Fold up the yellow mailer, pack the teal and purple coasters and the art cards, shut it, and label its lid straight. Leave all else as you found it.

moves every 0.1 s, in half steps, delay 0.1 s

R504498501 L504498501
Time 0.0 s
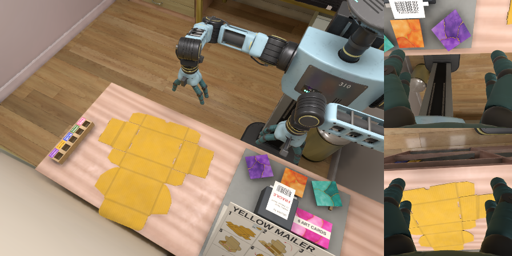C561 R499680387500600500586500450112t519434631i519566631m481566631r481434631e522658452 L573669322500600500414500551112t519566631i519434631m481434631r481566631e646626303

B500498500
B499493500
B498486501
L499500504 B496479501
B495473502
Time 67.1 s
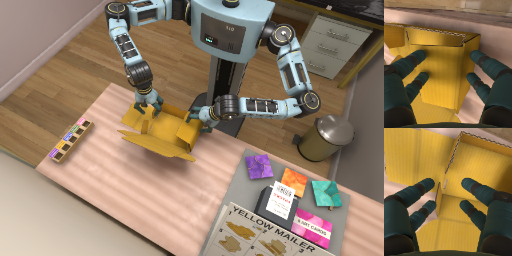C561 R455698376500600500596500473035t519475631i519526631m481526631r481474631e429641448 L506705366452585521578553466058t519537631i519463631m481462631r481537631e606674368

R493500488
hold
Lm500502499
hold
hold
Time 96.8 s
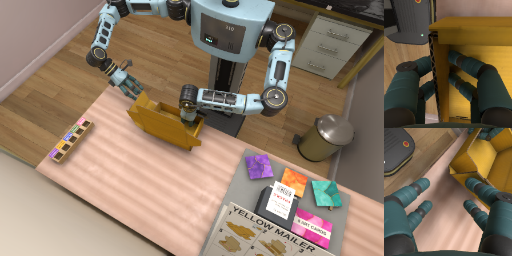C561 R439704404566568469520445419046t519468631i519531631m481532631r481468631e417656495 L499722379504599511458512410000t519505630i519493630m481494631r481506630e572667366

R524484471460464510500i500502500
R524486471460464510500t500495500i500507500m500505500r500495501
R526488472463466509500i500509500
R528490472463470507500i500509500r500496500
R530490473466474506500i500508500
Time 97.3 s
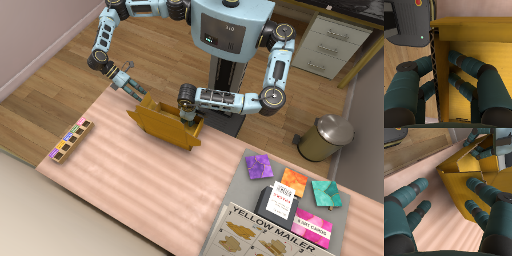C561 R444701398570564468541428444055t519464631i519535631m481535631r481464631e417658490 L499722379505599511458512410000t518505630i519493630m481494631r481506630e572667366

R531492475467476506500
R531494475467476506500m500501500
R534496474470476505500
R552502468475482502500e500504467
R570510462485490502500i500501500e501506463
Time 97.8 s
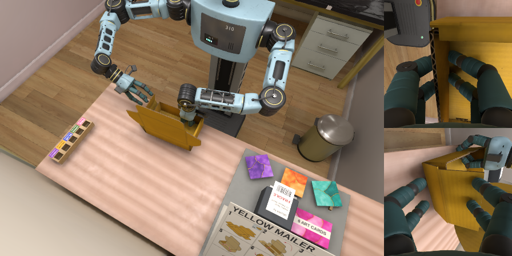C561 R450700392573560467552420470061t519463631i519540631m481537631r481463631e417659486 L499722379505599511458512410000t518505630i519493630m481494631r481506630e572667366

R575518464500494515500i500499500e502496453
R568522470512498534500 Lt500479488i500535472
R551522480523500554500i500497500
R536518487529500565500t500499500i500498500m500502500r500499500
R523516490528500567500
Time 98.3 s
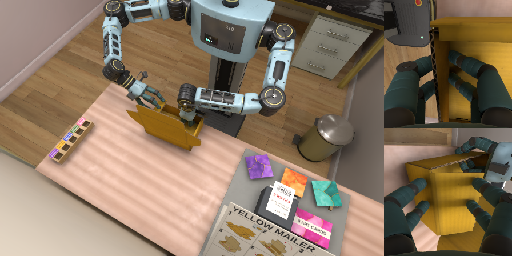C561 R462704386562573473566432469060t519463631i519539631m481536631r481463631e417656476 L499722379505599511458512410000t519505630i519493630m481494631r481506630e572667366

R517514492525500562500i500498500r500500501
R512516495523502555500r500501500
R509518496522502551500t500501500i500499500m500499500
R505518497521502547500t500504499i500494499m500493499r500507499e526468432
R505520497518500542500t500507499i500490499m500489499r500510499
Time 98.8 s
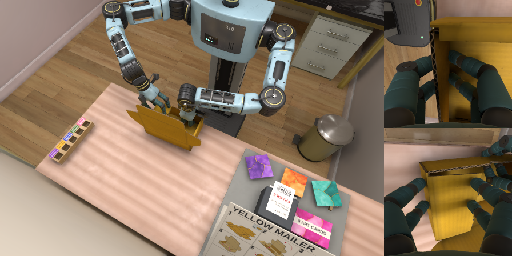C561 R465707385529595487586469460059t519463631i519538631m481537631r481463631e421650462 L499722379505599511458512410000t519505630i519493630m481494631r481506630e572667366

R502520499516500535500t500507499i500489499m500489499r500510499
R500522500513500528500t500509499i500489499m500487498r500513498 L499508502501500498500
R499524502510500523500t500509499i500491499m500489498r500512498
R499526502510500519500t500505500i500496500m500494500r500507500
R499528502509500515500t500499500i500501500m500501500r500500501
